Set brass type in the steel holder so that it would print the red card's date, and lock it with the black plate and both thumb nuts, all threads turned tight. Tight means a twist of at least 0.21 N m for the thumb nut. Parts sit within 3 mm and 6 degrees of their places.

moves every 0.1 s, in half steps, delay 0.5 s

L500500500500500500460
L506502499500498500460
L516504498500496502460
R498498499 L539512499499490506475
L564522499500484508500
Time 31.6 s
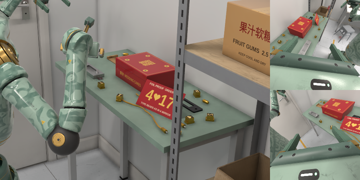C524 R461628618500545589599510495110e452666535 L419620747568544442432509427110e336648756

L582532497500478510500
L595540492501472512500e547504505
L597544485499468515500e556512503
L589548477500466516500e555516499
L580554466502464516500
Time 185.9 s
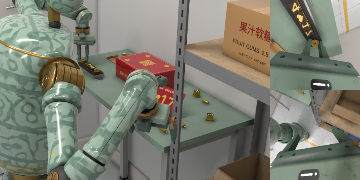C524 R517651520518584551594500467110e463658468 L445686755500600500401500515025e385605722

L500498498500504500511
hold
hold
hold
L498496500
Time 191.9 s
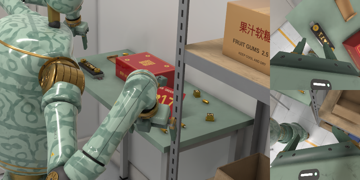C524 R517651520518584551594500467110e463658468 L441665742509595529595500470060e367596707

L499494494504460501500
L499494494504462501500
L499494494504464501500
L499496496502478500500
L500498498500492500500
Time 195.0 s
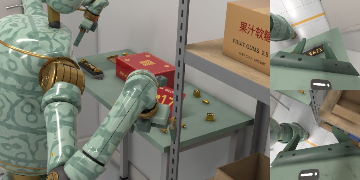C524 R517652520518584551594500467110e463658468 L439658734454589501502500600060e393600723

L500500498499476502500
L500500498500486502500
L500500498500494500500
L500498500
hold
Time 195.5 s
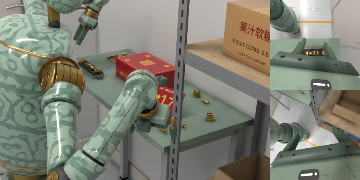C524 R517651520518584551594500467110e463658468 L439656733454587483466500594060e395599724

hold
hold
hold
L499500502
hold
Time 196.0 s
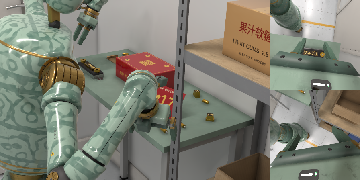C524 R517651520518584551594500467110e463658468 L439656733455587477455500589060e395600724

L500500500
hold
hold
hold
hold
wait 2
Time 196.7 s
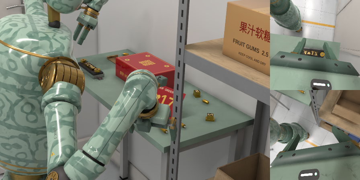C524 R517651520518584551594500467110e463658468 L439656733455587477455500589060e395600724

hold
hold
hold
hold
hold
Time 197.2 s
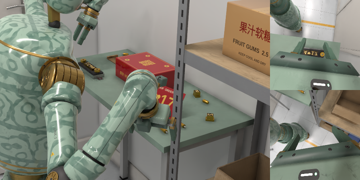C524 R517651520518584551594500467110e463658468 L439656733455587477455500589060e395600724

done
